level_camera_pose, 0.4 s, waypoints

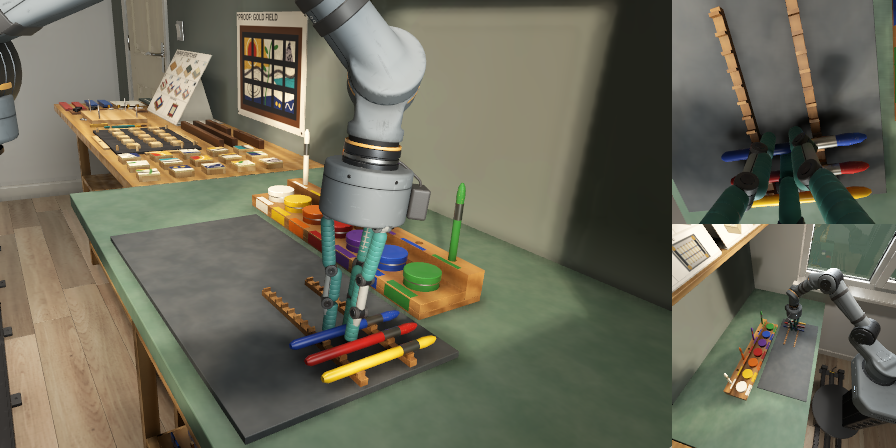R 27 328 552, -9 99 -6, 45 9 89, 19. Base. Camera 1158, 2 34 94, 100 -5 0
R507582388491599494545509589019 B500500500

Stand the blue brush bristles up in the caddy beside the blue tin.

R508573390504600498546500589000
